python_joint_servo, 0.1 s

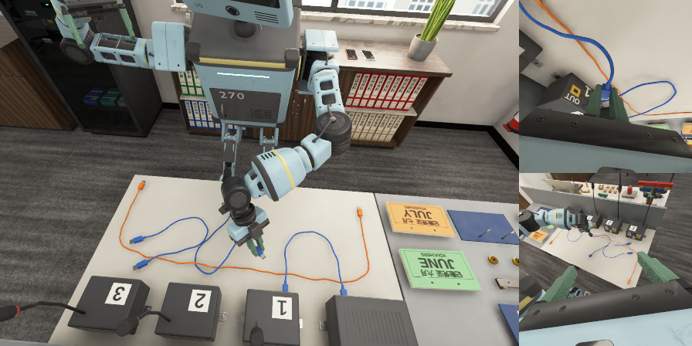R joints 50 88 46 128 -55 94 20, 283 -333 521, 64 44 -63, 58 -82 2, 110. L joints 111 9 -105 70 -114 84 -68, 624 95 91, 32 33 -89, -71 70 0, 15. Torso joints 428. Base. Camera 910 99 789, -64 -2 -77, -8 100 3
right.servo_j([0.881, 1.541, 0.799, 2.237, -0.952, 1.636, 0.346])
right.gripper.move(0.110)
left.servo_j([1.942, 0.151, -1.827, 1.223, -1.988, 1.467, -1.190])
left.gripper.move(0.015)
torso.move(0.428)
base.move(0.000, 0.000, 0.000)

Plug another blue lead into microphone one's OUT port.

left.servo_j([1.948, 0.193, -1.840, 1.267, -2.014, 1.384, -1.327])
left.gripper.move(0.000)
